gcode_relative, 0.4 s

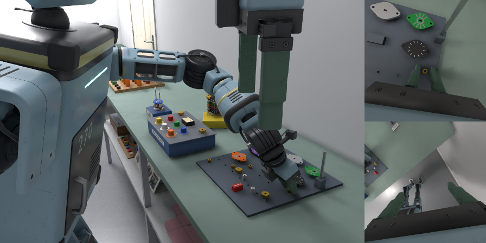R 398 -312 441, 0 0 -100, 0 -100 0, 110. L 601 118 28, 46 20 -87, 40 -92 0, 25. Base. Camera 325 -639 547, -3 93 -37, 100 2 -4

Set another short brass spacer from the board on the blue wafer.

T2 G91 G1 X0.5 Y0.0 Z-2.9 A0.0 B0.0 C0.0 S7.9
